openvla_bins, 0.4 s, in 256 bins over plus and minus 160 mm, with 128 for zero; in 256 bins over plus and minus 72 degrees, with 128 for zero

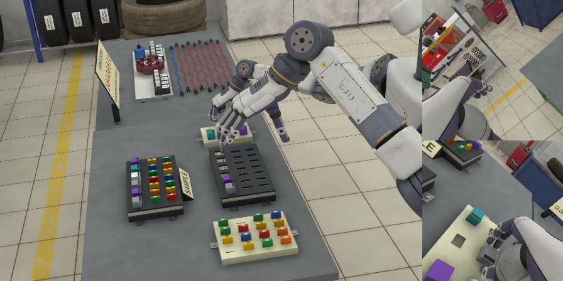R 50 -70 2210, 8 87 49, -99 14 -8, 36, tips 15 21 124, 24 73 126, 6 72 125, -10 40 66, -21 39 60. L 84 -2 1129, 8 87 49, 100 -8 -2, 96, tips 15 12 123, 21 -106 124, 4 -106 125, -13 -107 122, -28 -104 102. Base. Camera 1922, -8 -87 -49

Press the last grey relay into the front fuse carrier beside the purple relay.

128 128 128 128 128 128 71 128 131 127 128 123 128 128 124 128 128 128 128 128 128 128 128 128 128 128 128 128 255 128 128 128 128 128 128 128 128 128 128 128 128 128 128 128 128 128 128
